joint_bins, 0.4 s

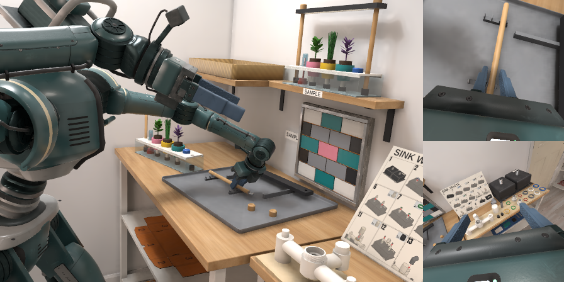R joints 2 112 25 128 -107 49 -123, 480 -304 425, 91 7 -40, 8 -100 0, 110. L joints 80 39 -104 54 74 -100 145, 496 456 25, -38 48 -79, 79 62 -1, 26. Torso joints 357. Base. Camera 495 -921 517, -7 97 -24, 100 8 5

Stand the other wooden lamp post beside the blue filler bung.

128 128 128 128 128 128 128 255 128 128 128 127 128 128 128 0 128 128 128 128
